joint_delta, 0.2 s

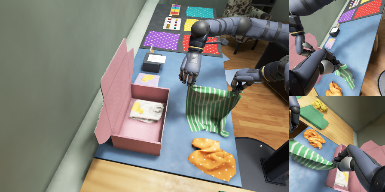R joints 91 14 -76 64 105 -72 -34, 602 38 1041, 0 0 -100, 11 99 0, 0, tips 15 43 125, 22 49 125, 6 50 126, -12 47 122, -28 49 110. L joints 107 41 -89 134 76 -69 60, 397 40 1040, 0 0 -100, -78 62 0, 0, tips 14 -46 125, 23 -52 126, 4 -51 127, -13 -47 122, -28 -49 110. Torso joints 656. Base. Camera 688 649 1588, 14 -66 -73, -98 -19 -1

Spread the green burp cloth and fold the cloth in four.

R479534502527498503483500t506539477i497479489m499487493r500501500l500500500 L478449486491451493551500t506461478i495525488m502515492r500499500l500499500 B500500500
